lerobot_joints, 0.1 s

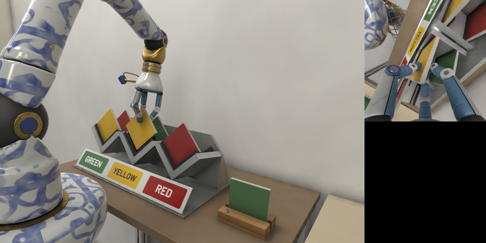R joints -17 21 5 99 1 72 9, 432 162 197, -20 -2 -98, 95 23 -20, 2, tips 0 -16 145, 5 3 147, -5 3 146. Torso joints 508. Base. Camera -1 -549 381, 62 75 -22, 77 -64 2
{"j1.pos": -17.4, "j2.pos": 20.9, "j3.pos": 5.3, "j4.pos": 98.7, "j5.pos": 1.4, "j6.pos": 71.6, "j7.pos": 8.7, "grip.pos": 1, "thumb_x.pos": 0.0, "thumb_y.pos": -16.3, "thumb_z.pos": 145.1, "index_x.pos": 4.6, "index_y.pos": 2.6, "index_z.pos": 146.7, "middle_x.pos": -4.7, "middle_y.pos": 2.6, "middle_z.pos": 145.9, "t1.pos": 508.4, "forward.pos": 0.0, "left.pos": 0.0, "turn_left.pos": 0.0}

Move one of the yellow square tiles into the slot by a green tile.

{"j1.pos": -17.4, "j2.pos": 21.1, "j3.pos": 5.3, "j4.pos": 99.1, "j5.pos": 1.6, "j6.pos": 70.8, "j7.pos": 8.5, "grip.pos": 30, "thumb_x.pos": 0.0, "thumb_y.pos": 14.0, "thumb_z.pos": 124.3, "index_x.pos": -33.8, "index_y.pos": -19.5, "index_z.pos": 105.0, "middle_x.pos": 30.7, "middle_y.pos": -17.5, "middle_z.pos": 107.5, "t1.pos": 508.5, "forward.pos": 0.0, "left.pos": 0.0, "turn_left.pos": 0.0}
